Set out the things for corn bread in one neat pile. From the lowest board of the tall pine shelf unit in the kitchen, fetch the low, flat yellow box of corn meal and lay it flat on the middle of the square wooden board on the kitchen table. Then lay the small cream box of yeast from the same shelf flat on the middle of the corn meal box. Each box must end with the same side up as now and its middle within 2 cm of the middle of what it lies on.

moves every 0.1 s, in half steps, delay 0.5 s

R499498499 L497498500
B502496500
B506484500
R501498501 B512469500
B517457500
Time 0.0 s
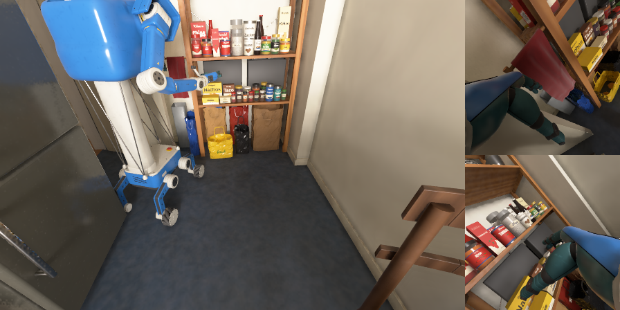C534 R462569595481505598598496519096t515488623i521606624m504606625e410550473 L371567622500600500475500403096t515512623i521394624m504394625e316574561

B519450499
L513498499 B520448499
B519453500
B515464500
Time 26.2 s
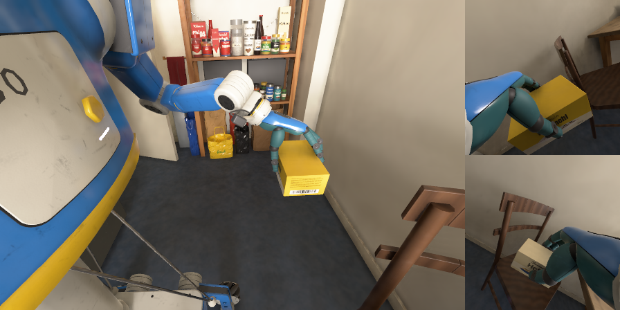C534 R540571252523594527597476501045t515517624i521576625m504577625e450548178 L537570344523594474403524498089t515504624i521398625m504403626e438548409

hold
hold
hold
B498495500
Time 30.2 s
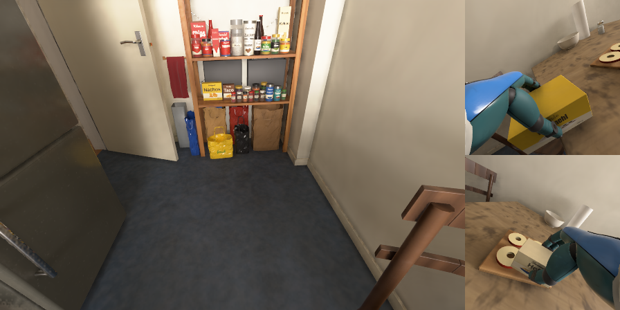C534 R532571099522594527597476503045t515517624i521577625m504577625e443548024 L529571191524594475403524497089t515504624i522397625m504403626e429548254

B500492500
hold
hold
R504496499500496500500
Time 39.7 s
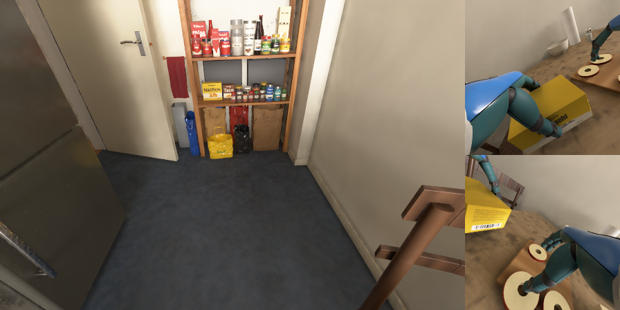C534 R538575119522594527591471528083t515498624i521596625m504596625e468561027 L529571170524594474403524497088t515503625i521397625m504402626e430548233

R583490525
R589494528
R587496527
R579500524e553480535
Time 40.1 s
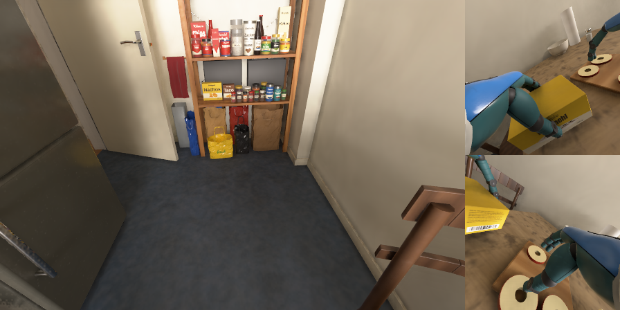C534 R542575120522594527591471528083t515498624i521596625m504596625e471561029 L529571170524594474403524497088t515503625i521397625m504402626e430548233

R558502516e538482525 Lt503463499i498517503m501512500
R537506509500502497500e522490517
R515518504
R504528501
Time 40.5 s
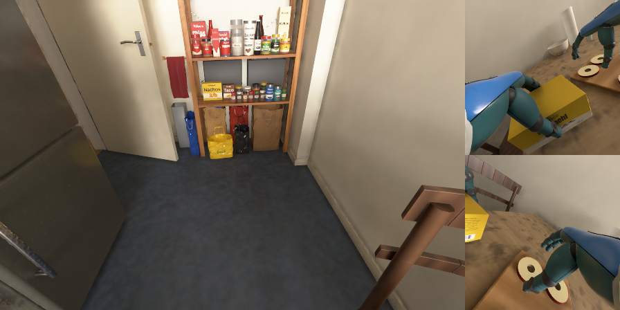C534 R558574126521594526592471528083t515498624i521596625m504596625e483558037 L530571170524594474403524497088t515503625i521397625m504402626e430548233

R506524500
R517508503
R535498510
R549496513
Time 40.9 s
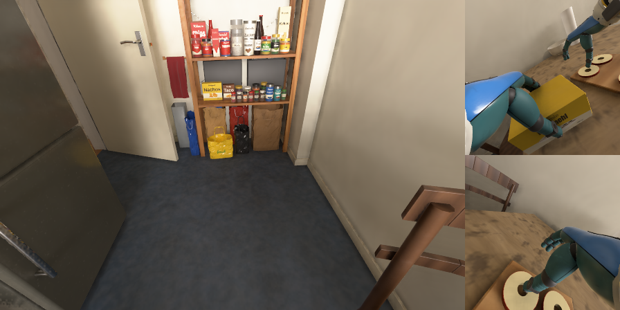C534 R567576128522594526592471528083t515498624i521596625m504596625e488555040 L530571170524594474403524497088t515503625i520397625m504402626e430548233

R546496513
R532492508
R515478504 Lt501462498i500517503
R504462493
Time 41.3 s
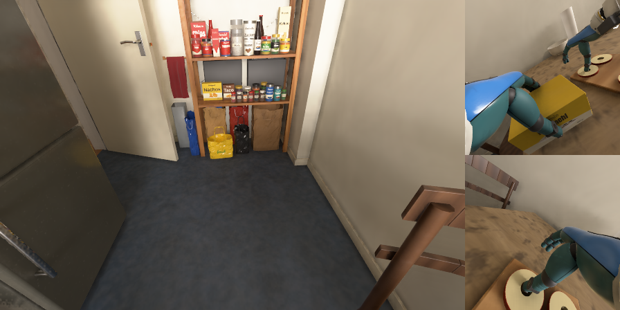C534 R571580130522594526592471528083t515498624i521596625m504596625e489555043 L529571170524594474403524497089t516503625i520397625m504402626e430548233

R489460455
R479470415e480490422
R473490392
R476500401
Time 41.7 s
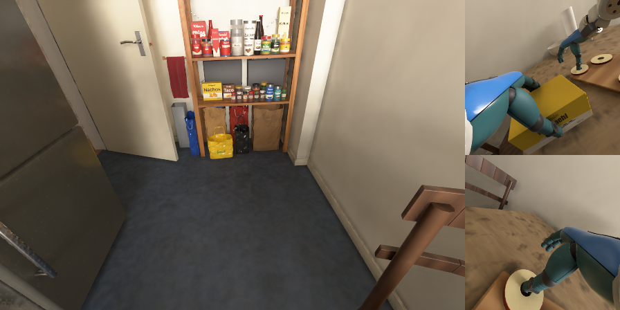C534 R578579132522594526592471528083t515498624i521596625m504596625e494553047 L530571170524594474403524497088t516503625i520397625m504402626e430548233

R481508429
R489508457
R495518483
R500530494
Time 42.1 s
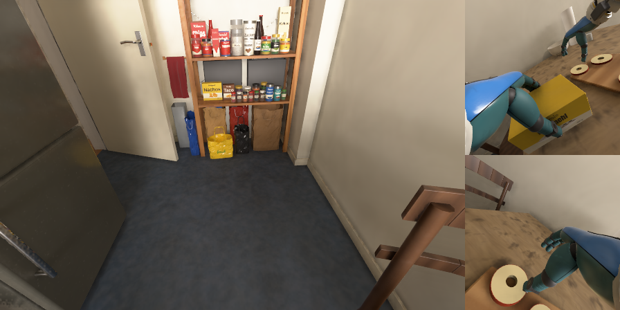C534 R576573119523594526591470527083t515497624i521596625m504596625e491551035 L530571170524594474403524497088t515503625i521397624m504402626e430548233

R507526502
R515510504
R534498512
R548496515
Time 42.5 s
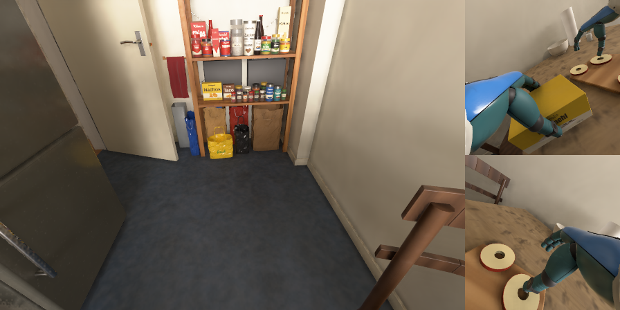C534 R573576109523594526591470528083t515497624i521596625m504596625e486551027 L529571170524594474403524497088t515503625i521397624m504402626e429548233

R546496513
R535492510
R517478503
R503464500
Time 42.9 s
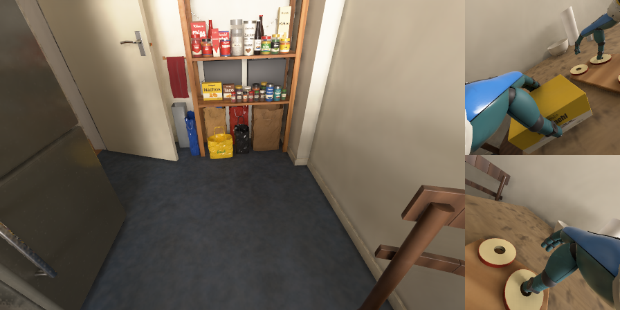C534 R577580110522594526591470528083t515497624i521596625m504596625e487551030 L529571170524594474403524497088t515503625i521397624m504402626e429548233

R492464491
R486472483
R476472467 Lt501463499m501513500
R465468453
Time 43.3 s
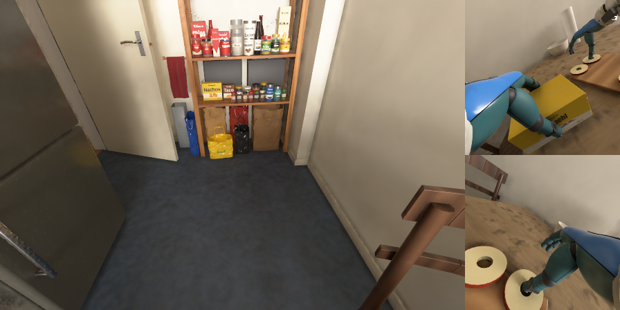C534 R584579113522594526592471528083t515497624i521596625m504596625e492549033 L530571170524594474403524497088t515503625i521397624m504402626e430548233

R450464437
R442466426501498501500e457482422
R436474417e446478416
R435484413501500504500e438474416
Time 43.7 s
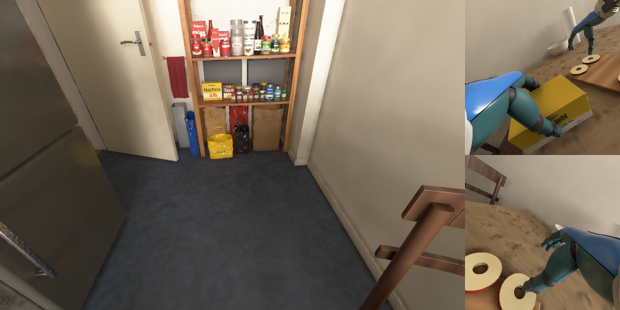C534 R582573110523594526591470528083t515497624i521596625m504596625e492548030 L530571170524594474403524497088t515503625i521397624m504402626e429548233

R432494410503500506500
R432498410503500506500
R432500410501498504500
R433500414501500504500
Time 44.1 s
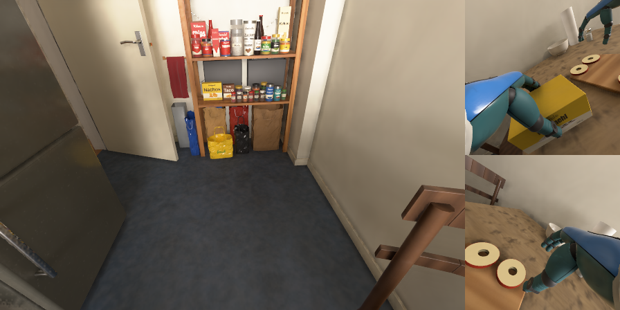C534 R574568099522594527591470528083t515497624i521596625m504596625e486546021 L529571170524594474403524497088t515503625i521397624m504402626e429548233

R439500423501500504500
R449500436501500504500
R464498454
R476498470
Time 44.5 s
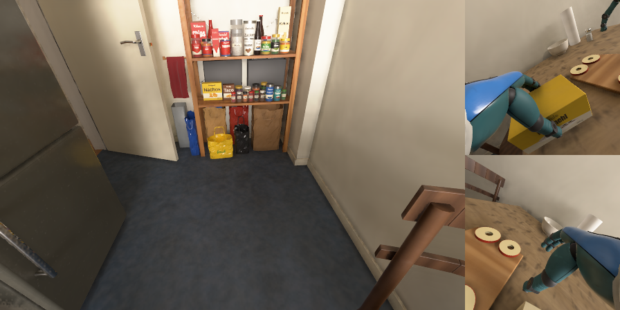C534 R560567080519594528592473528083t515497624i521596625m504596625e469539001 L529571170524594474403524497088t515503625i521397624m504402626e429548233

R486498486
hold
hold
hold
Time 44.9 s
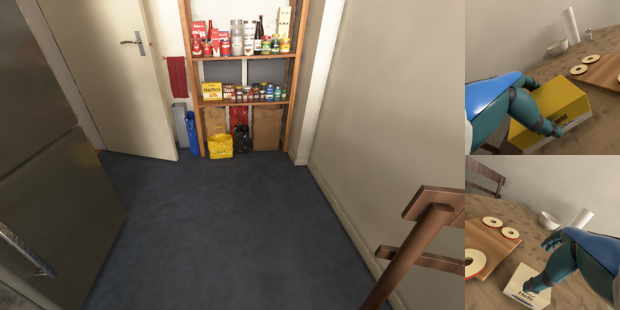C534 R550567068517594529593475527083t515497624i521596625m504596625e458533000 L529570170524594474403524497088t515503625i521397624m504402626e429548233

hold
hold
hold
Lt503463499
hold
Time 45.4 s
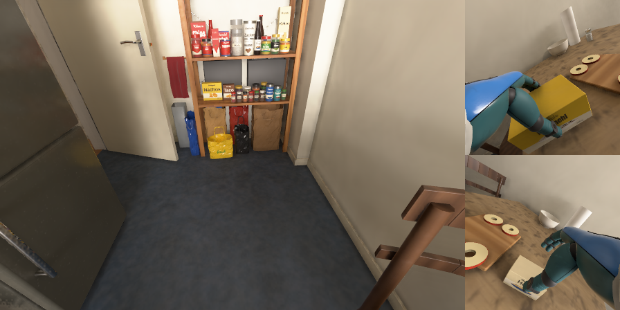C534 R548568065517594529593475527083t515497624i521596625m504596625e454529000 L530571170524594474403524497088t515503625i521397624m504402626e430548233

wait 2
L502494490500498500500
L505492476
L513490454500494500500
L519490434500492500500
L528490411500488500500
L533490399500486500500
L534490392499486499500
R497498500 L533488390499486499500
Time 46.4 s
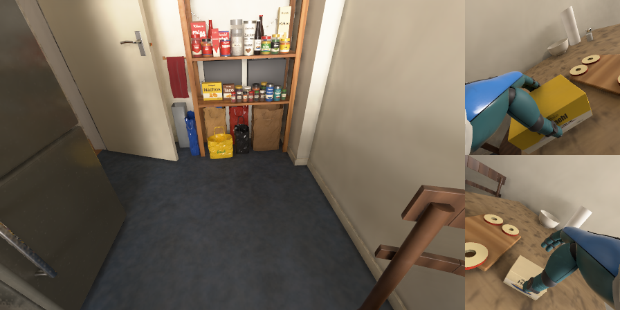C534 R548568065517594529593475527083t515497624i521596625m504596625e454529000 L530570168524594474403523496088t515503625i521397624m504402626e431550231

R497500500 L533488390499486499500
R497506500 L534488392500484500500e578520391
R499516501501498501500 L534490394500486500500e572508396
R497526503 L531492397499486501500e573494412
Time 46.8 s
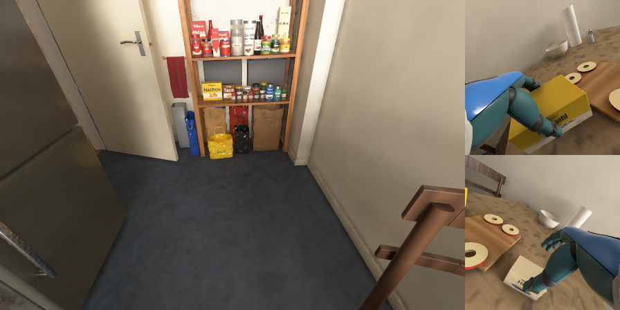C534 R548568065517594529593475527083t515497624i521596625m504596625e454529000 L536570150525594476403523488088t515503625i521397624m504402626e448563212

R499536501500496500500 L525498414497490500500e567484440
R497544503 L518506435499492499500e560480470
R497542503499496501500 L510518465e543482495
R499538504 L504524485500498500500e520490503
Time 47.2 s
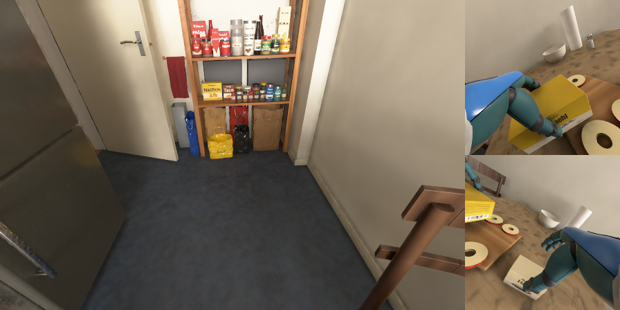C534 R548569065517594529593475527083t515497624i521596625m504596625e454530000 L544569129528594479405523478088t515503625i521397624m504402626e462568191

R500526503 L500526497e501498507
R497516503 L499524501e493502504
R496504501 L496516501e493502504
L496508501
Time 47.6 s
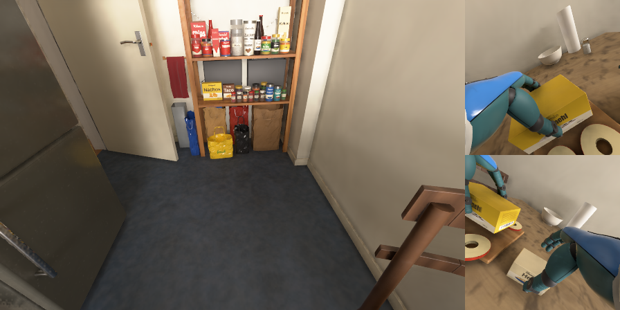C534 R548577065515594530592476529083t515497624i521596625m504596625e453533000 L549570113529594480407523471088t515503625i521397624m504402626e473565183

hold
L499496501
hold
hold
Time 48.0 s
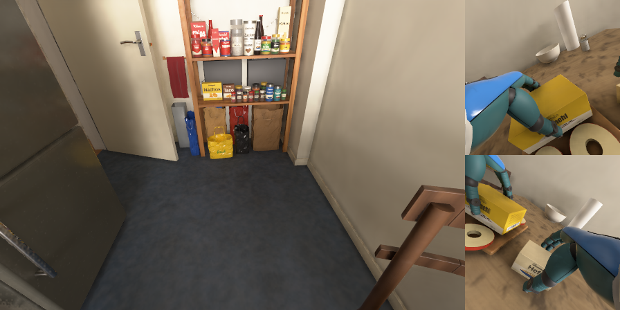C534 R549582066514594530592476530083t515497624i521596625m504596625e454534000 L549576112529594481407523471088t515503625i521397624m504402626e473565183

hold
hold
R500496503
hold
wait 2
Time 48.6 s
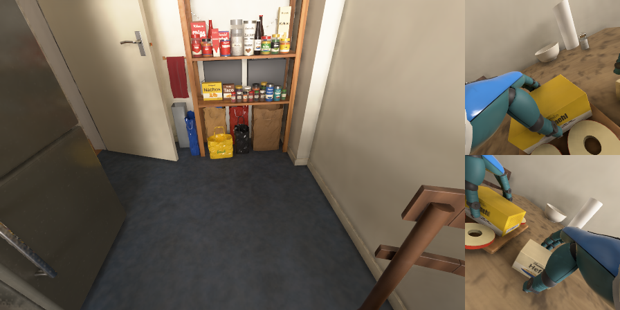C534 R548582066514594529592476530083t515497624i521596625m504596625e453534000 L549577112529594481407523471088t515503625i521397624m504402626e472565184

L499498501t501469500i500512503m500510500
Lt500486502i500502500m500504499
Lt502504500i500489494m500490496
Lt501525488i500478486m500478490
Lt501530484i500478486m500470484
Lt499526484i500486490
Lt499514489i500492493
hold
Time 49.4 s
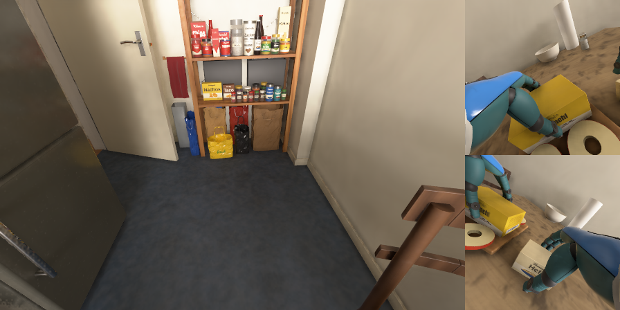C534 R548582066514594529592476530083t515497624i521596625m504596625e454535000 L549577112529594480407523471091t515504625i521395623m504400625e472565184

Li500497498
Rt500513500i500488500m501488500 L497494503
L497484503
Rt500512500i500489500m500488500 L497468503
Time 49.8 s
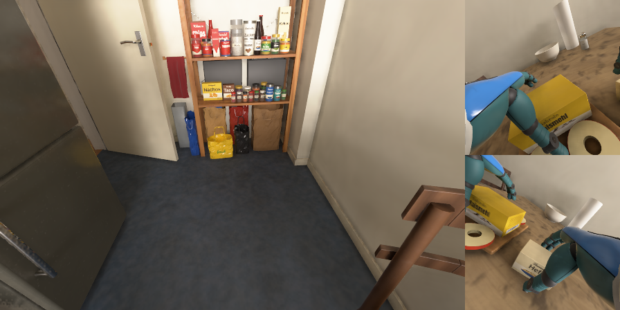C534 R548582066514594529592476530083t515497624i521596625m504596625e454535000 L549577112529594480407523471096t515534609i521373609m504371609e472565184

Rt500511500i500489500m500488500 L499450504
Rt500511500i500488500m500488500 L497440514
Rt500510500m500495500 L495438532501502499500
Rt500499500i500499500 L493448559501506499500e506490547
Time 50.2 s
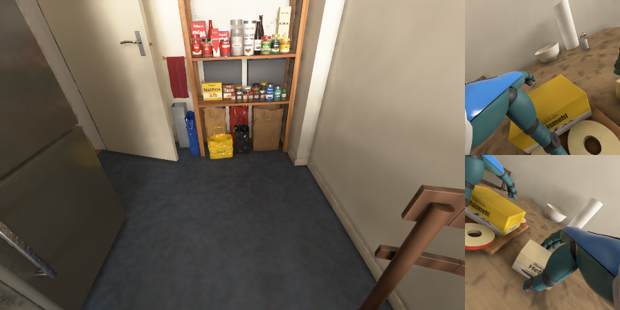C534 R549582066514594529592476530066t515506624i521587626m504587626e454535000 L549577112529594480407523471096t516536606i521370607m504370609e472565184

Rt500511499i500494499m500497499 L492464586501510499500e489490578
Rt501523495i500486497m500492497 L488478609503512500500e470488599
Rt502531492i500480495m500489497 L485486620504512499500e454484608
R497492503 L485490623504514499500
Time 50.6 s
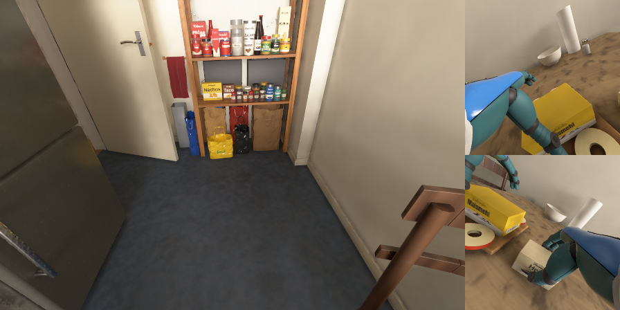C534 R549582066514594530592476530048t515514625i521577626m504577626e454535000 L549567114529594480407523471096t516536606i521370607m504370609e475564184

R499484504t503532492i499478495m500487497 L485490623504514499500
R499466504 L487490624504514499500
R498444507t503531492i499479495 L487490624504514499500
R497424514t502530493i500481496m501490498 L487492619504512499500
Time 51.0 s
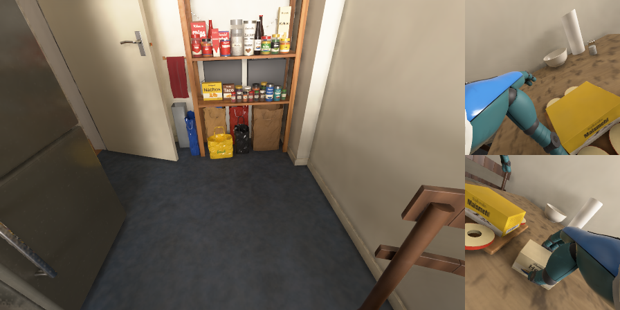C534 R549582066514594529592477530045t515516624i521576625m504576625e454534000 L547562133528594480405524479096t516536606i521370607m504370609e470561201

R498414521t502527494i500483497m501491498 L487492607503510500500e432440585
R498418538t502525494i500484497 L489492586503508500500
R499434557t502524495i499485497m500492498 L493494559501506499500
R500452583t502522495i499486497 L497496534501504499500
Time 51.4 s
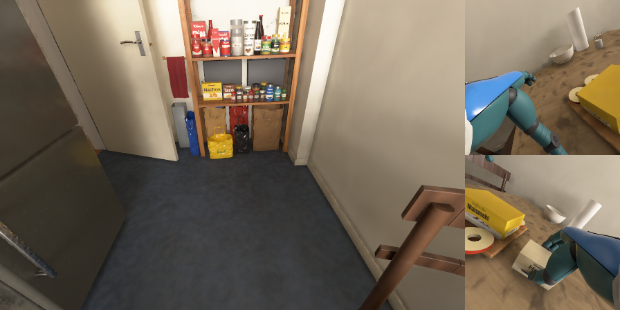C534 R549578066514594530592476530044t515516625i521575625m504575625e454534000 L545561153527594480404525487096t516536606i521370607m504370609e461557217

R500472603 L498498516
R500484617t501521496i500487497
R497490623t501524495i500486497
R498492616t502526495i500485497
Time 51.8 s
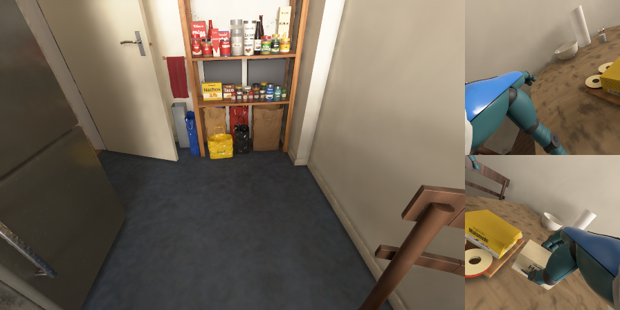C534 R548564071515594529592476530045t515516625i521575625m505575625e458530000 L543559173526594480404526495096t516536606i521370607m504370609e448546233

R497496606t502527494i500484497m500491498
R497500583
R498500558
R498500533
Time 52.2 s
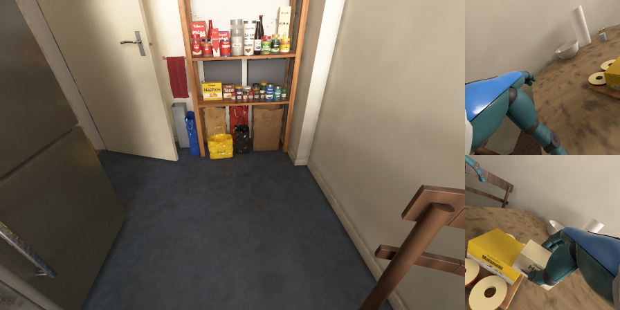C534 R549559094514595529592477530045t515515624i521575625m504575625e474541005 L543559176526594480404526496096t516536606i521370607m504370609e445543236

hold
hold
hold
hold
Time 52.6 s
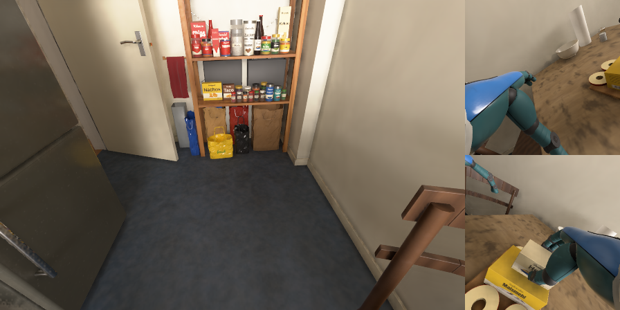C534 R549559111514595529592477530045t515515624i521575625m504575625e483547019 L543560176526594480404526496096t516536606i521370607m504370609e445543236

Rt502526495
hold
R499498496
Rt502525495i499485497m500492498
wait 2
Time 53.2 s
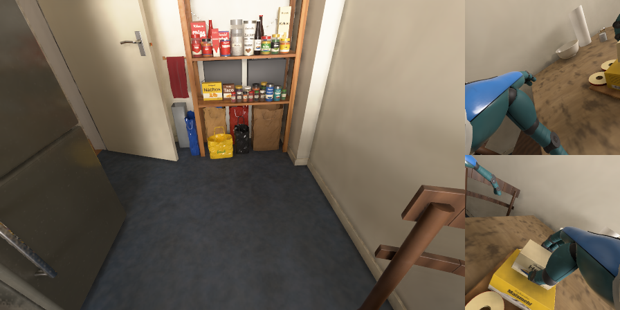C534 R549559113514595529592476530045t515515624i521575625m504575625e484548020 L543559176526594480404526496096t516536606i521370607m504370609e445543236

R500500497
R501506499499500501500
R503514497499500504500
R506518497497500506500
R506516497
R504510499500500503500
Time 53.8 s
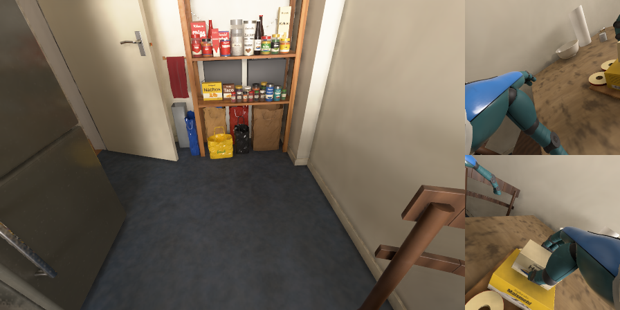C534 R549559112514594529592476530045t515515625i521575625m504575625e483548020 L543559176526594480404526496096t516536606i521370607m504370609e445543236

R500504500
R499500499
hold
hold
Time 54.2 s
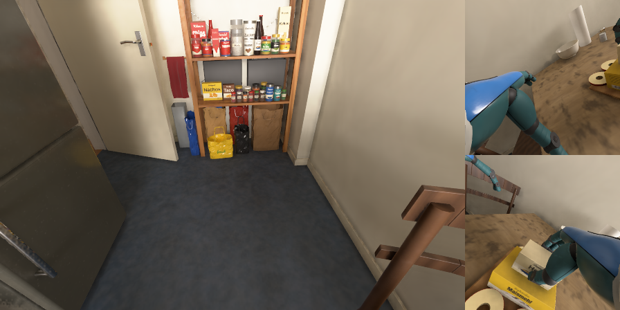C534 R550563112512595528593479531045t515515625i521575625m504575625e484548020 L543559176526594480404526496096t516536606i521370607m504370609e445543236

Rt501513498i500493499m500496499
Rt499500500i500499500m500499500
Rt500498500i500502500m500502500
Rt500496500i500504500m500504500
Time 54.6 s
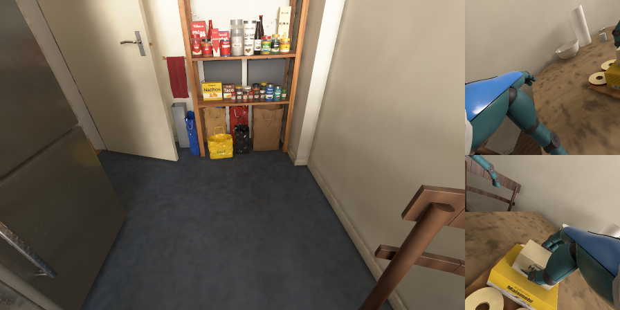C534 R550564112511595528593480531045t515515625i521575625m504575625e483548020 L543559176526594480404526496096t516536606i521370607m504370609e445543236

Rt500492500i500511500m500511500
Rt500481499i500520500m500520500
Rt500486500i500516500m500517500
Rt500492500
hold
Rt500501500
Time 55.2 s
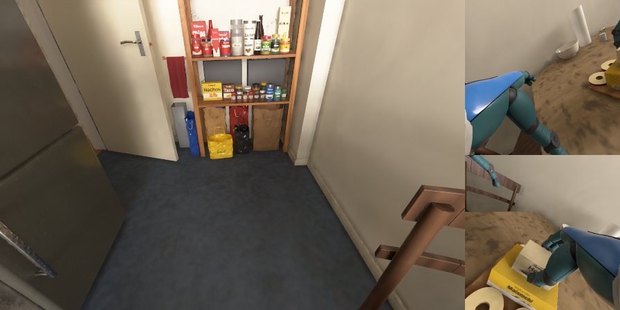C534 R550564112511595528593480530055t515510625i521580626m504580626e483548020 L543559176526594480404526496096t516536606i521370607m504370609e445543236

hold
hold
hold
R499494499
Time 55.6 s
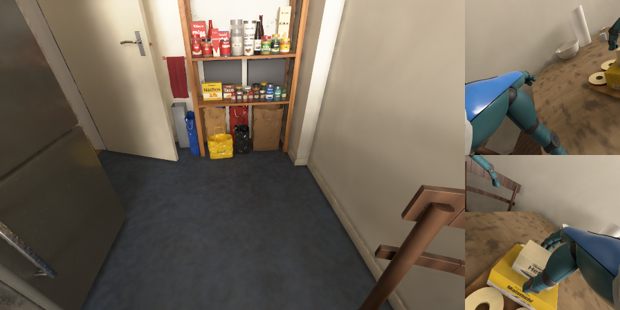C534 R550564112511595528593480530084t515497625i521596626m504596626e483548020 L543559176526594480404526496096t516536606i521370607m504370609e445543236

R497482500
R497466500e520482497
R497450494e524476493
R497440483499502499500
R496442462499506499500
R497454439500512497500
R494470414499516496500
R492482397500518494500
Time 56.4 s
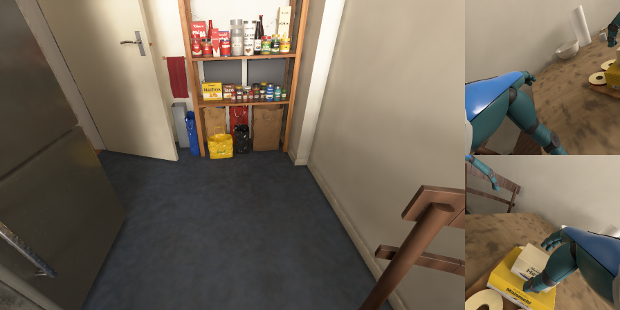C534 R550559112511595528593480530084t515497624i521596626m504596626e486546020 L543560176526594480404526496096t516536606i521370607m504370609e445544236

R492490385499520493500
R495492383499522493500
R495492388499522493500
R494492399499518496500
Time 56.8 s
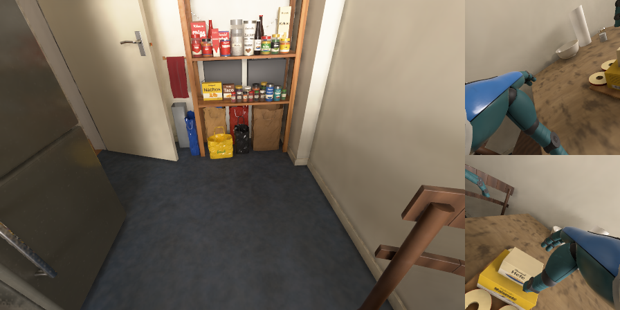C534 R550551104514595527594479526084t515497624i521596626m504596626e486542016 L543560176526594480404526496096t516536606i521370607m504370609e445544236

R494494422499514496500
R497496448500510497500
R499498470499506499500
hold
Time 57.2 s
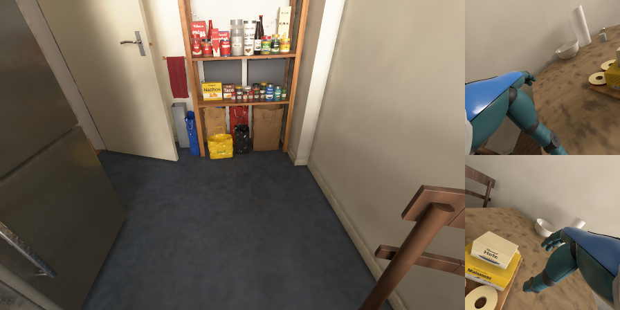C534 R549549080522594524596474511084t515497624i521596626m504596626e469538000 L543559176526594480404526496096t516536606i521370607m504370609e445544236

hold
hold
hold
R497496500
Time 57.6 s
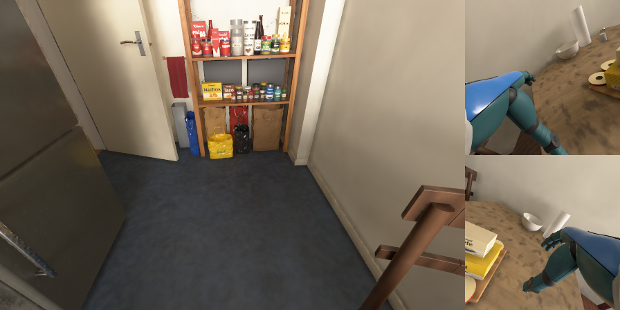C534 R549548069526594522596473505084t515497624i521596626m504596626e461535000 L543559175526594480404526496096t516536606i521370607m504370609e445544236

hold
hold
hold
hold
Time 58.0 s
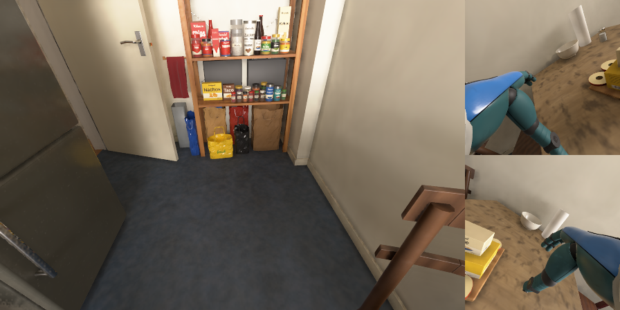C534 R549548067526594521596473504084t515497624i521596626m504596626e461535000 L543559176526594480404526496096t516536606i521370607m504370609e445544236

hold
hold
hold
hold
